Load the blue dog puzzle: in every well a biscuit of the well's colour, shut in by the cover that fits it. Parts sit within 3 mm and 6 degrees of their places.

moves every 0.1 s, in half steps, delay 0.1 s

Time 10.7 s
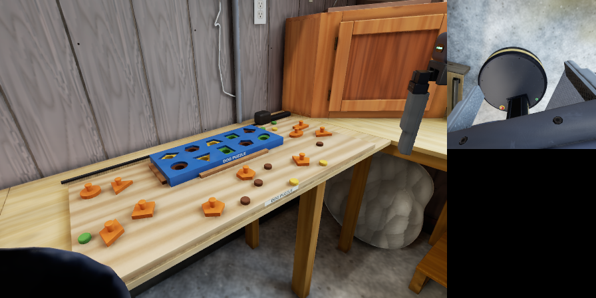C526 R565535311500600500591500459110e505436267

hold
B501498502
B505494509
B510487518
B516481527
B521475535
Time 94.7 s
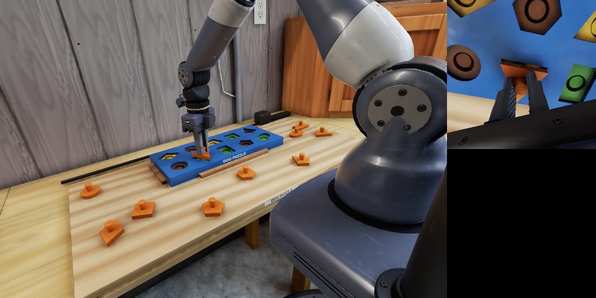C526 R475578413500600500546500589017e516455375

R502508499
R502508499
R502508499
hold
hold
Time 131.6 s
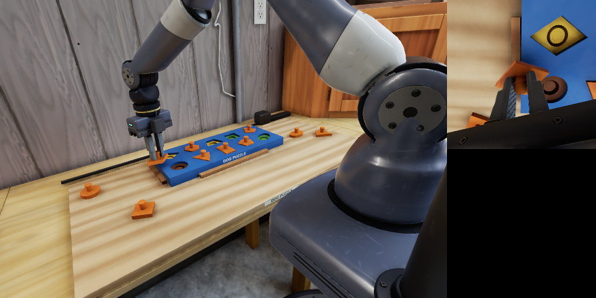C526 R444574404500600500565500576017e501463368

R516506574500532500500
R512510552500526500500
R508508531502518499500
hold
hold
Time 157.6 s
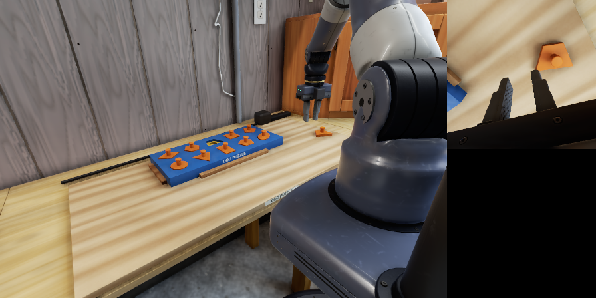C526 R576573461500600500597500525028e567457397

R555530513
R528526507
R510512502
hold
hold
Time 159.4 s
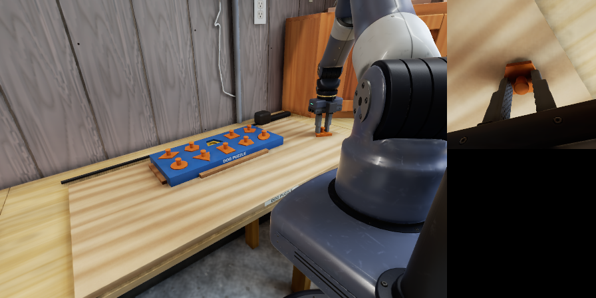C526 R587586463500600500597500525027e574467405

hold
R499498498
R498478496500500500496
R494450496500498500500
R472428493500494500500
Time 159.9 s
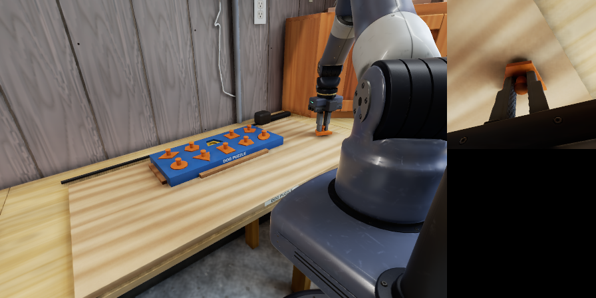C526 R586583463500600500597500525017e574466404

R446422488500490500500
R420440481500486500500
R403468478498486501500
R394486478498486501500
R391494477501488502500
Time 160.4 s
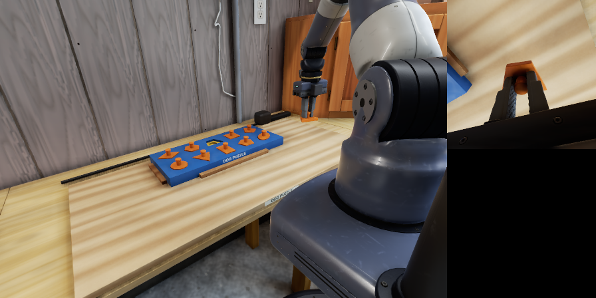C526 R567569459500600500594500535017e565455395

R390500475501488502500
R393500476500486500500
R394498478500486500500
R391498477501488502500
R393500476499488503500
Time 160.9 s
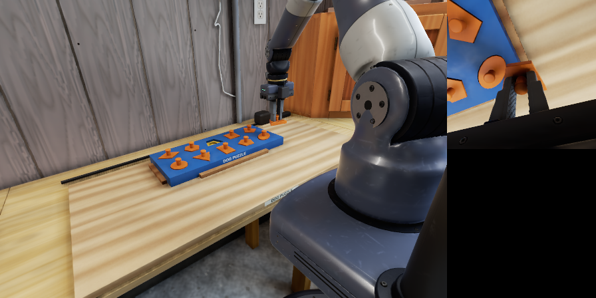C526 R537568453501600500589499547017e550453392

R395500475498486501500
R394498478500486500500
R394498478501488502500
R396502477501488502500
R393506476501486502500
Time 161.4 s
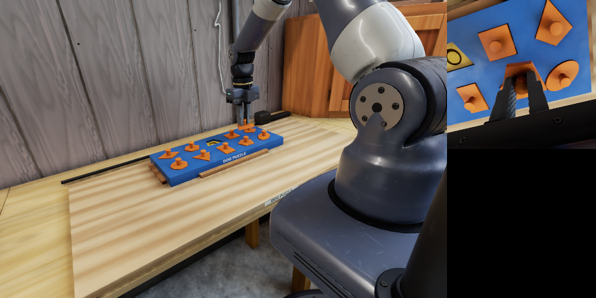C526 R507568448500600500582500557017e536455389

R394514478498486501500
R401522479498488501500
R430530485501490502500
R462534490501492502500
R485522496
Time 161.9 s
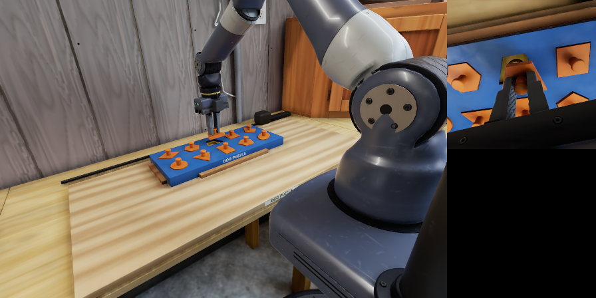C526 R482575443500600500575500566017e521462389

R497506499
hold
hold
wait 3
R504496498
hold
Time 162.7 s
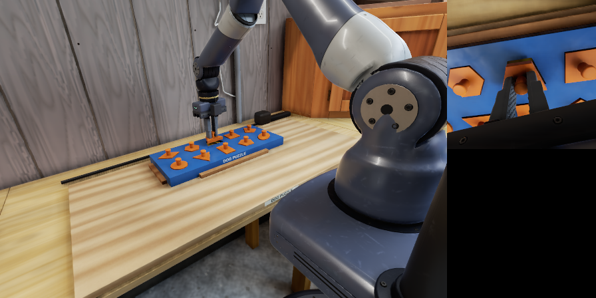C526 R481577443500600500574500567017e519464390

hold
hold
R502502499
R502506499
R502508499
R502506499
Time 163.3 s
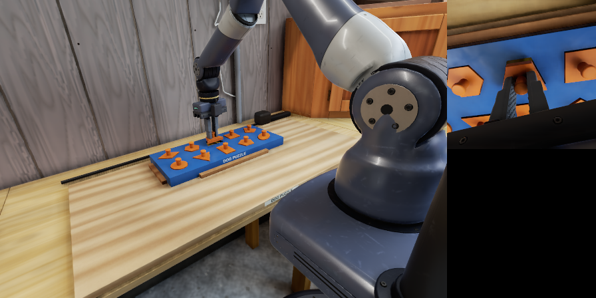C526 R481577442500600500574500567017e519464390

R502506499
R502508499
R502508499
R502508499
R502506499
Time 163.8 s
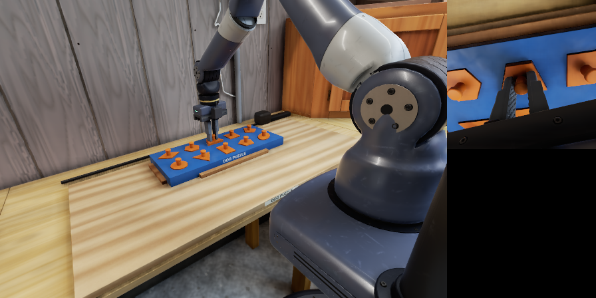C526 R481580442500600500574500567017e519465391

hold
hold
hold
R502498499500498500511
hold
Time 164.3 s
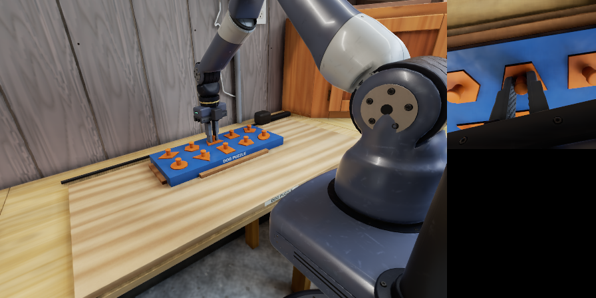C526 R481581443500600500574500567018e519466391

hold
hold
R502484499
R502460499
R505434493500500500532
R513414485
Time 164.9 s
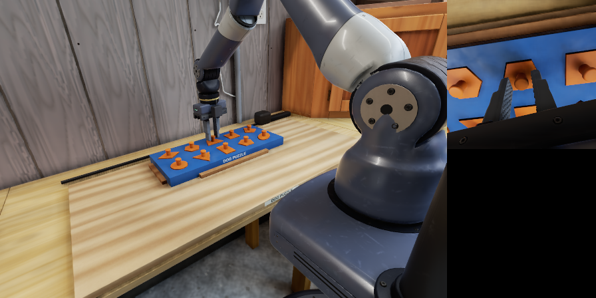C526 R481577443500600500574500567028e520464390

R521408474
R532412460
R535430457
R529452464
R519474475
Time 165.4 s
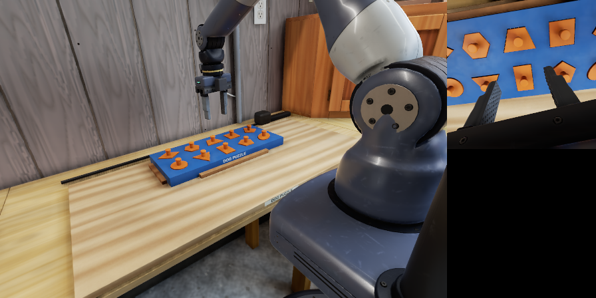C526 R487554435500600500574500567060e529449377

R508490489
hold
hold
R502498499
hold
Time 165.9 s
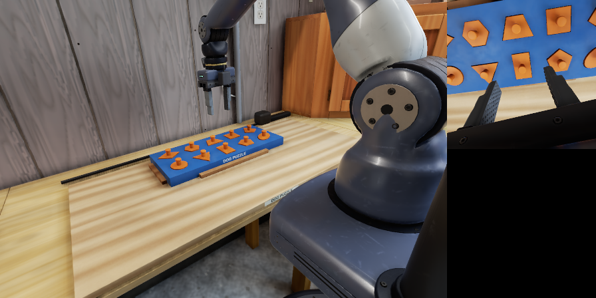C526 R489551432500600500574500567060e531447374

hold
hold
hold
hold
hold
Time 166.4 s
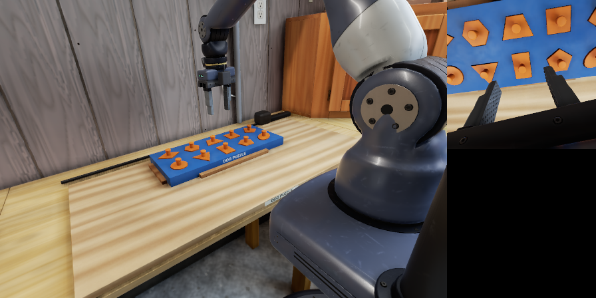C526 R489551432500600500574500567060e531447374

hold
hold
hold
hold
hold
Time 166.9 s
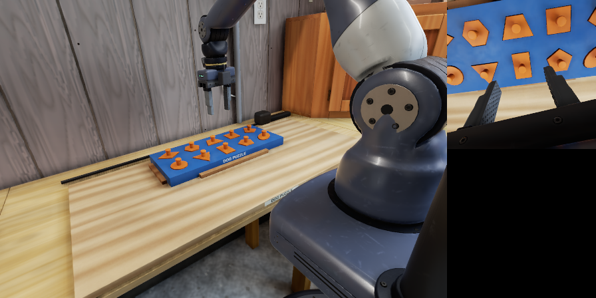C526 R489551432500600500574500567060e531447374

done
